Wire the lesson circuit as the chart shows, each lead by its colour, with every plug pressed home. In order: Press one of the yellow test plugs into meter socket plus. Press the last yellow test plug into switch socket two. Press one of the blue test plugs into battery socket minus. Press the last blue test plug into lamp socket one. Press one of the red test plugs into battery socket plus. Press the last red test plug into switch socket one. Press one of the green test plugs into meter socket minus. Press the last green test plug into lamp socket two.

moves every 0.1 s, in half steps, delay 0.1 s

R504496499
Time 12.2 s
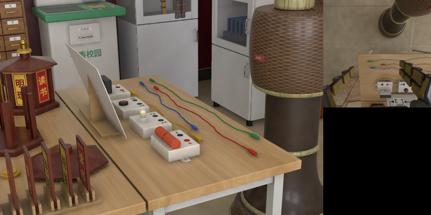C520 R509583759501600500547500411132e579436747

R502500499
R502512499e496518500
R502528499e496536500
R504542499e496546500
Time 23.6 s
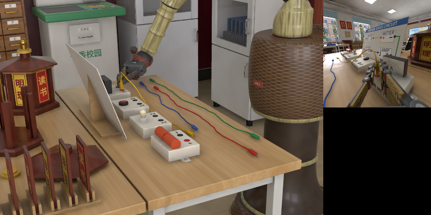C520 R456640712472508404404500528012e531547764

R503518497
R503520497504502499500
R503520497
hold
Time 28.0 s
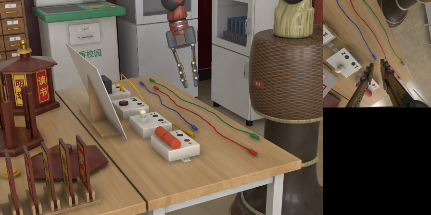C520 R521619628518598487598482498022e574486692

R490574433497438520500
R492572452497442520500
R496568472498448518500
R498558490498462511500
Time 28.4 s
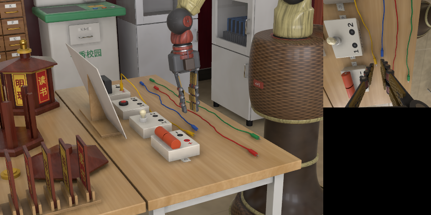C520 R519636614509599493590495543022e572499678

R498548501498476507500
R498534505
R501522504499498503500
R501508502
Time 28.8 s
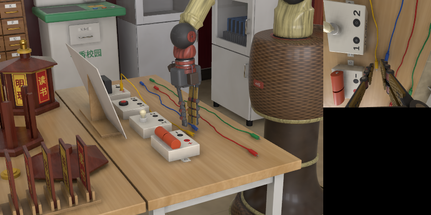C520 R519646614505600494583499556022e571506674

hold
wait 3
R501496504
hold
R500496506
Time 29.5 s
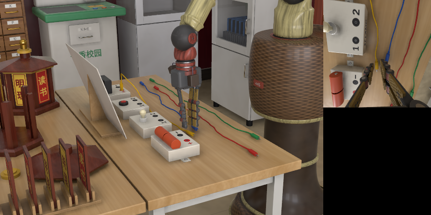C520 R519647614505600493583500556022e571507674

hold
hold
hold
R496506506
R493518509
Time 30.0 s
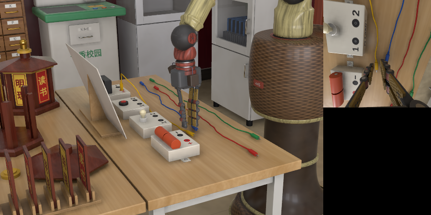C520 R519647614505600493583500556022e571507674

R495522508497500499500
R497516503
R499510503
R501510504
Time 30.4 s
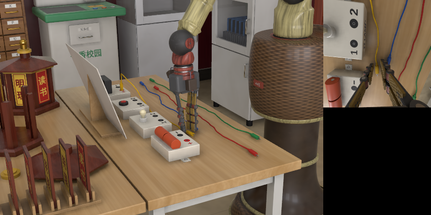C520 R518651615505600492583500556022e569510674

hold
R501500502
R501500502500500500478
hold
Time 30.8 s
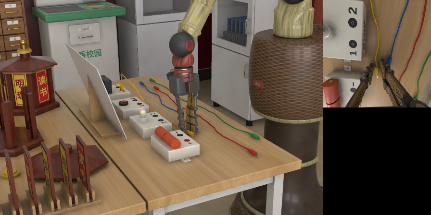C520 R518653615505600492583500556022e569511674

hold
hold
hold
hold
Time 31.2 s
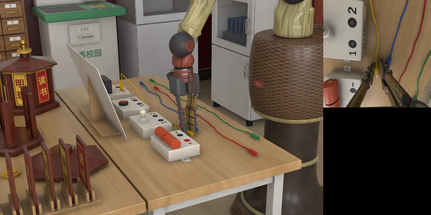C520 R518653615505600493583500556013e569511674

hold
hold
hold
hold
R501478502501500504500
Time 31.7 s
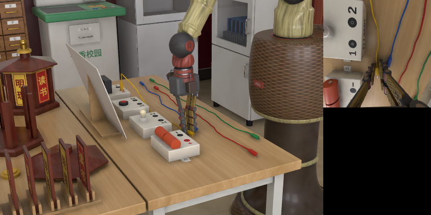C520 R518653615505600493583500556011e569511674

R501456508508498510500
R504438539516492520500
R512434577524488529500
R514440604531488535500
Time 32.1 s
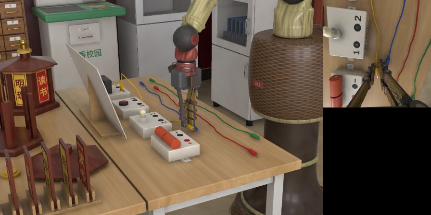C520 R518646618498600498581503558011e573504675

R514448616535486540500
R514454621536486540500
R512454622536486540500
R502460623537486541500
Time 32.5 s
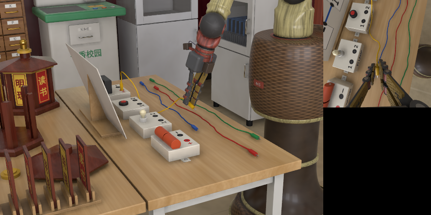C520 R521635641470594519573510568011e587491682

R487472623535486542500
R461492617535486542500
R439508609535486542500
R423516600535486542500
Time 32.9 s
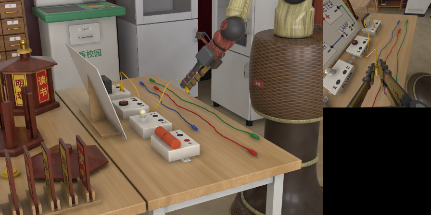C520 R518629667442573535561511578011e594491688

R415514581533484543500
R409502526533484543500
R406488467533484543500
R412486444532486539500
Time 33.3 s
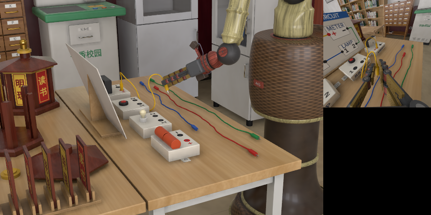C520 R500632682420543542549507587011e585508685

R420492453528486534500
R434500484519488527500
R449508511512492519500
R465508520
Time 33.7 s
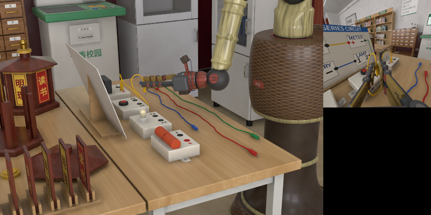C520 R482631672410514540541499591011e577527678

R478506515
R489502506
hold
hold
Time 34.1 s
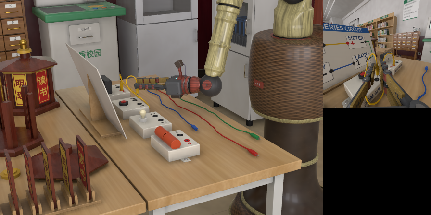C520 R476633675408509539539499592011e573532679

R500496504
hold
Re501514504
hold
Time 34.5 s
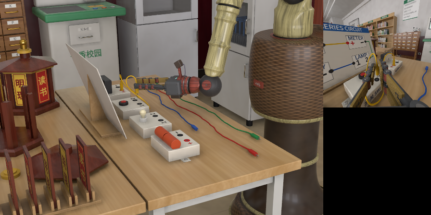C520 R476633675408509539539499592011e573532679

hold
hold
hold
R493506503502500499500
R486512503
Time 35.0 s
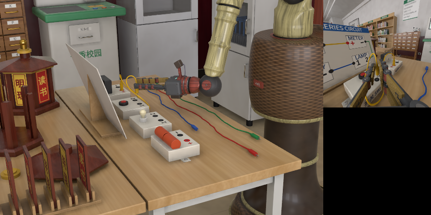C520 R476633675408509539539499592011e573533680

R488514502
R496508501
R501506502
R503506503
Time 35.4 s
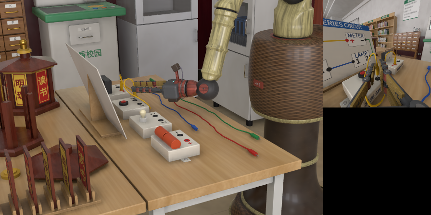C520 R474637675408509539539498592011e571536679

R501508504
R501508502
hold
hold
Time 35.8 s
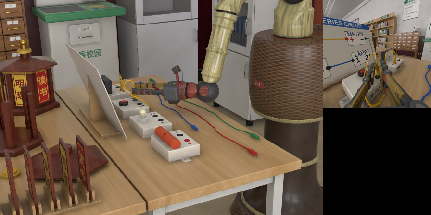C520 R474638675408509539539498592011e571538679

hold
R501504502
R501508504
R501512504
R501512504
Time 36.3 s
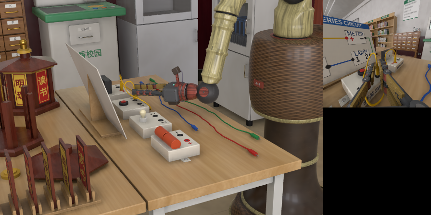C520 R474639675408508539539498592011e571539679

R501516504
R501520504
R501522504
R501520504
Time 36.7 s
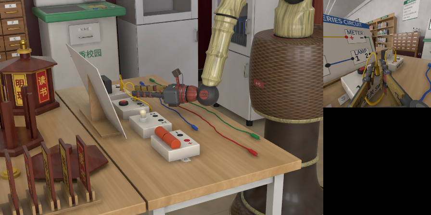C520 R474641675408507539539498592012e570541678

R501520504496498495500
hold
hold
hold
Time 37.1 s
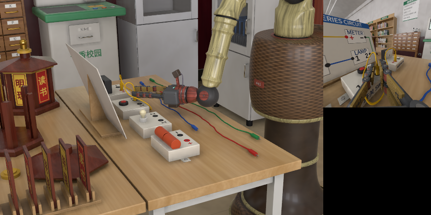C520 R474641675408507539539499592012e570542678

R503506503499500498510
R503498503500500500500
R503496503
hold
hold
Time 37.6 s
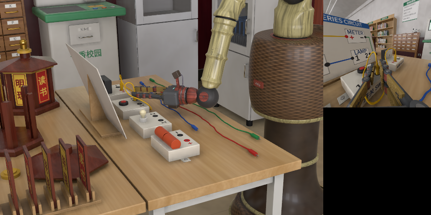C520 R474642675408507539539498592016e570542678

R505492502
R516490496
R534486489
R558476478493504494500
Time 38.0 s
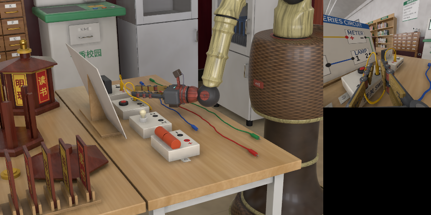C520 R475641674408507539539498592022e571541678

R575462472486508486500
R579444472474514476500
R578432479466520466500
R573422483460524462500
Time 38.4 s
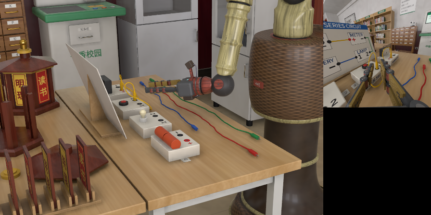C520 R490634668412520542544504590022e581526675

R572424481456524459500
R571430473456524457500
R570444460458524456500
R557486437458526456500
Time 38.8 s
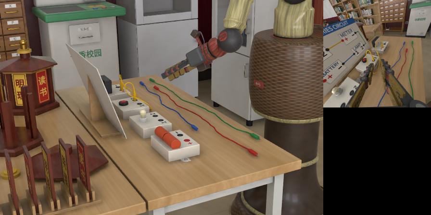C520 R506619664430557543560515578022e593495684

R541528418458526456500
R532554409458524456500
R529554408456522459500
R530552411455522460500
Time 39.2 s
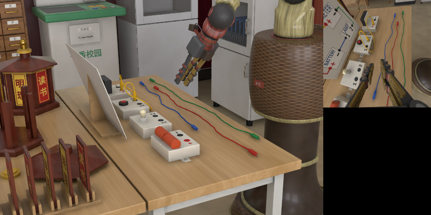C520 R516622647459586531578515561022e591489684

R531552418455522460500
R523556436457522461500
R513560455461518466500
R504556477471514475500
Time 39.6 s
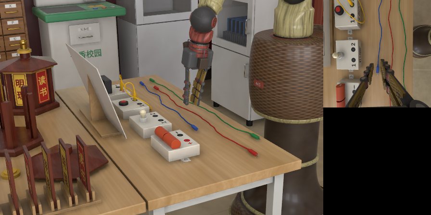C520 R522635630490599507590506543022e581494681

R500546494479508484500
R501532502489504494500
R501520504
hold
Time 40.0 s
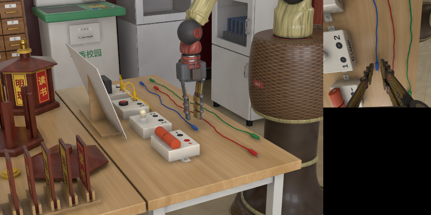C520 R523646627503600493593500536022e574500682

hold
hold
R499498503
hold
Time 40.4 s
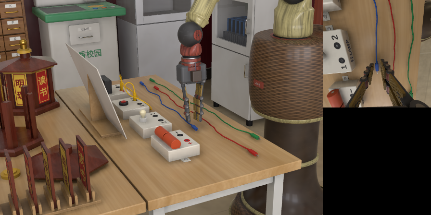C520 R523647627503600492593500536022e574501682

hold
hold
R500508500499500498500
R500518500
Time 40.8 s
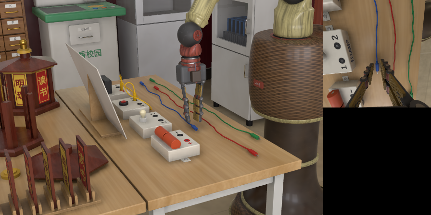C520 R523647627503600492593500536022e574501682

R500520500
R500514500498500501500
R501512502
R501510504
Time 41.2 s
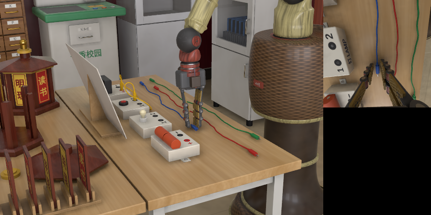C520 R523652626504600492593500536022e572504680

hold
R501504504500500500478
hold
hold
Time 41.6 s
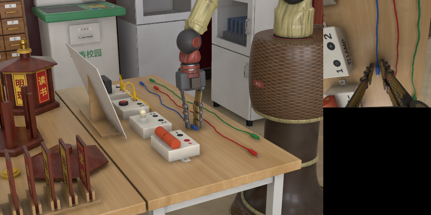C520 R523653626504600492593500536022e572505680

hold
hold
R498502501
hold
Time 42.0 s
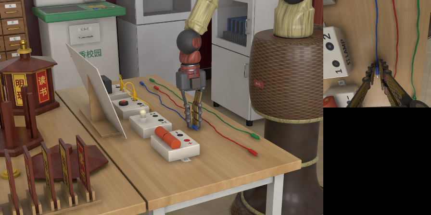C520 R523653626504600492593499536012e572506680

hold
hold
hold
R501486502501498504500
R501468502505496507500
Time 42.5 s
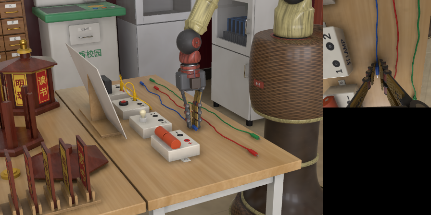C520 R523653626504600492593499536012e572506680

R505446496515490516500
R508434486527484526500
R512436470538480537500
R515444454544478543500
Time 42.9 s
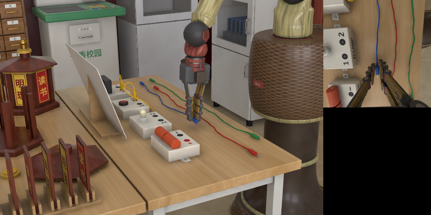C520 R523644625493600502590505543012e579499678

R515446445545478545500
R515446443545476545500
R510454441545476545500
R506466436544476548500
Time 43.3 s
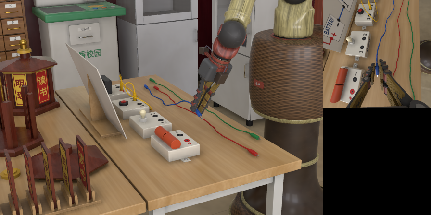C520 R526633613461587529578515561012e593503663

R499484430544476548500
R494498427544474548500
R487506428546474547500
R483506434543474546500
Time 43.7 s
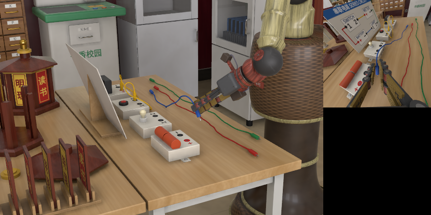C520 R526629598430557543560514579012e602523646

R474510459540476543500
R465510486536478538500
R464510505526482529500
R469508514516488520500
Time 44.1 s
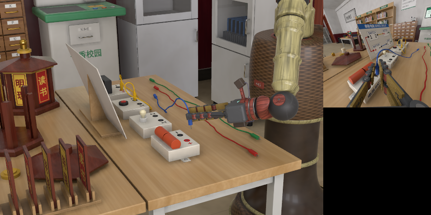C520 R520632588411520542543504590012e605550637

R478506515508494510500
R486502509
R495498504
hold
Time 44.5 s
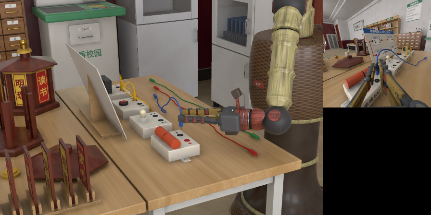C520 R515634589408509538538500593012e603556638

Re502540512
Re504540511
Re503534507
Re503534507
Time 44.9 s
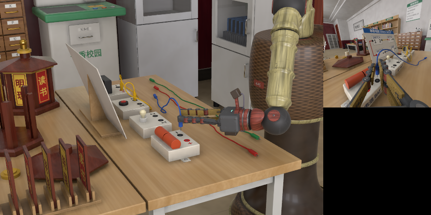C520 R515634589408509538538500592012e603557638

hold
hold
R499504503503500501500
R496512501
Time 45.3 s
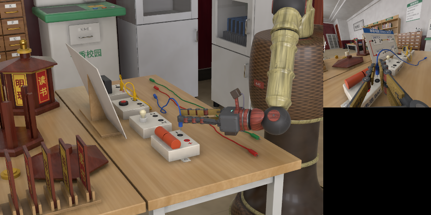C520 R515634589408509538538500592012e603557638

R497514503e501550508
R499508503
R501504504
R501502502
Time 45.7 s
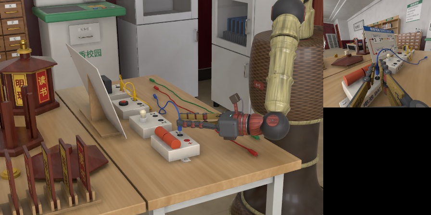C520 R514638589408508538538499592012e603563639

R501508504
R501506504
R501502504
hold
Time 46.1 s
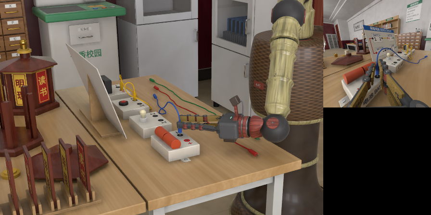C520 R514639589408508538538499592012e603565639

hold
R501504504499500498500
R501508504
R501510504
R501512504
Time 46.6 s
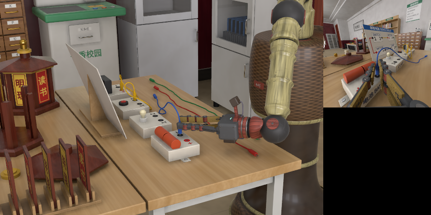C520 R514640589408508538538499592012e603566639

R500514504
R500518504
R500520504499500496500
R500520504
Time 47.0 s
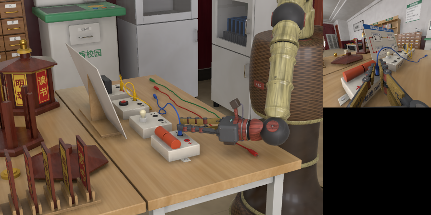C520 R514641589408507538539500592012e603568639

R500524504498498494500
R500526504
hold
hold
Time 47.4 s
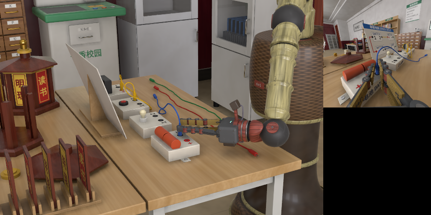C520 R514642589408507539539500592012e602570639

hold
R501510504499500496510
R501502504500500500500
hold
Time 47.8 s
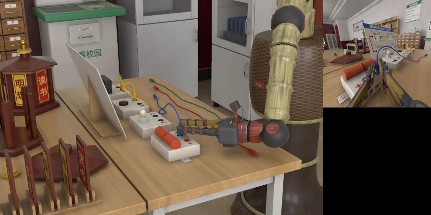C520 R514643589408507539539499592012e602571639

hold
hold
hold
hold
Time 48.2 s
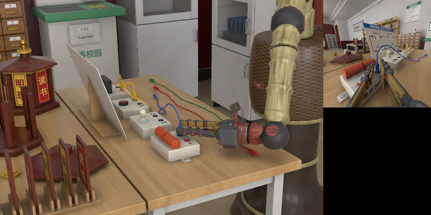C520 R514643589408507539539499592022e603571639

R504494505
R516488498
R534482489497500499500
R559470482490504495500
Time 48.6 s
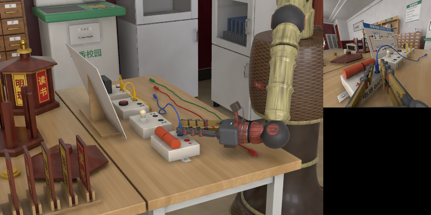C520 R515643589408507539539499592022e603569639

R576458482482510492500
R575440499468518489500
R562426523454526485500
R553412538446534488500
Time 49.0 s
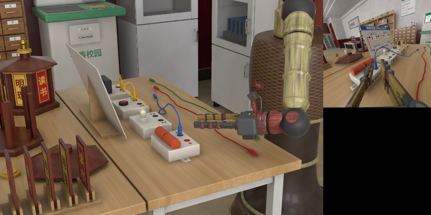C520 R529635585411517543545510589022e610558637

R551408545445542491500
R552410547447546495500
R548412548448550498500
R522434564452554503500
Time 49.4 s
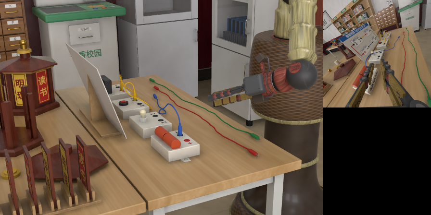C520 R541617594426542553567538564022e612530643

R490460585455556506500
R463486600459556509500
R451496602460558513500
R450502600463558514500
